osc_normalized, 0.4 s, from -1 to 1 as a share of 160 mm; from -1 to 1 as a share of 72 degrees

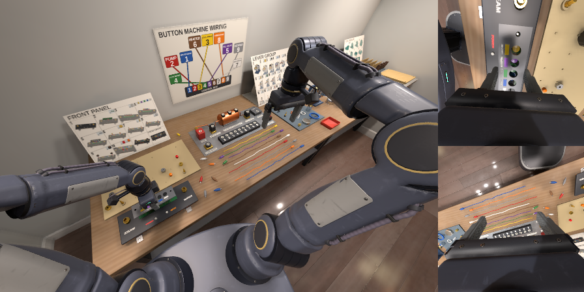R 380 -367 355, 0 0 -100, 0 100 0, 110. L 346 163 95, 0 0 -100, 97 25 0, 53. Base. Camera 46 -25 704, 62 -20 -75, -31 -95 0

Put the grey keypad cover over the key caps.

[0.000, 0.000, 0.000, 0.000, 0.000, 0.000, -1.00, 0.000, 0.000, -0.047, 0.000, 0.000, 0.000, 0.21, 0.000, 0.000, 0.000]
